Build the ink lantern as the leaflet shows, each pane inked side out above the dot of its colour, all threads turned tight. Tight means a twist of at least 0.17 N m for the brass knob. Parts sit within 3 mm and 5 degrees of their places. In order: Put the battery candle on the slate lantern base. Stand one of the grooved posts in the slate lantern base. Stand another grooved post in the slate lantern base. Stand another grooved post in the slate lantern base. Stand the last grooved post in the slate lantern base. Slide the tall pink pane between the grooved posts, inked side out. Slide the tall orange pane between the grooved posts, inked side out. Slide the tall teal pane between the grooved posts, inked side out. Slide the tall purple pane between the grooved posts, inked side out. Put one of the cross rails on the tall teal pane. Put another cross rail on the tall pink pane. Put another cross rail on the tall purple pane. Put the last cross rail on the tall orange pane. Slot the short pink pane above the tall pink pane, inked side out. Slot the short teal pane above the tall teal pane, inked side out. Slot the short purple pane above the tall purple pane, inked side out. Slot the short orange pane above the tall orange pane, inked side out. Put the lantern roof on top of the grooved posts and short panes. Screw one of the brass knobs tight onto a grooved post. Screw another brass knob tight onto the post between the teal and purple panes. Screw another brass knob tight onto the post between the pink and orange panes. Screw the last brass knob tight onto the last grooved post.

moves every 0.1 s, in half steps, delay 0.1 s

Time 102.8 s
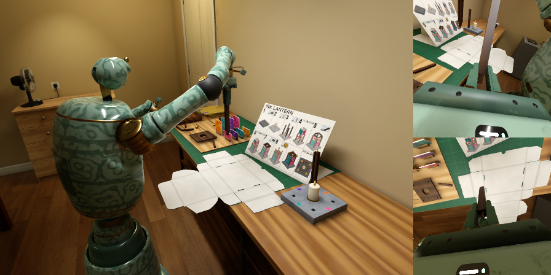C522 R524583544501600500544500410017e503549481 L447617580566526429427500432017e342624615

B477447500
B477446500
B477446501
B477447501
B478449500
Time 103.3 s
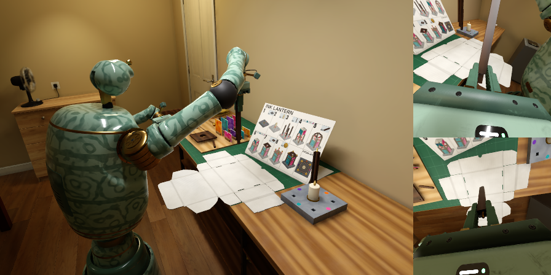C522 R534583518501600501544500410017e513549452 L457617554566526429427500432017e352624585

B479450500
B480453500
B482457500
B483460500
B485464501
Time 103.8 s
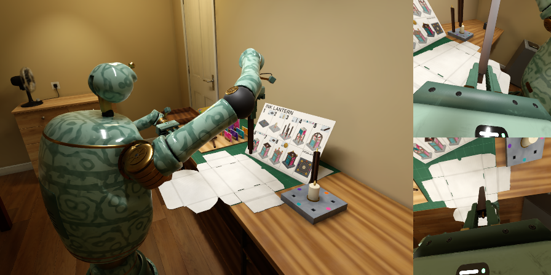C522 R543583492501600500544500410017e522549427 L466617527566526429427500432017e361624561

B487469500
B489474500
B491478500
B493484500
B495490500
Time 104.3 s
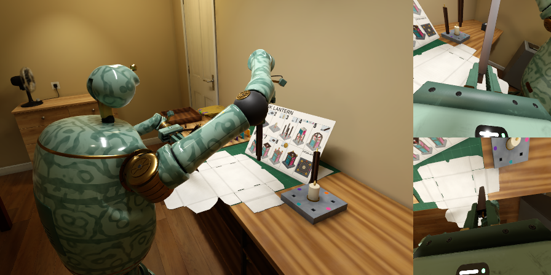C522 R548583479501600501544500410017e527549413 L471617515566526429427500432017e366624547

hold
B502496500
B505490500
B508482500
B512475500
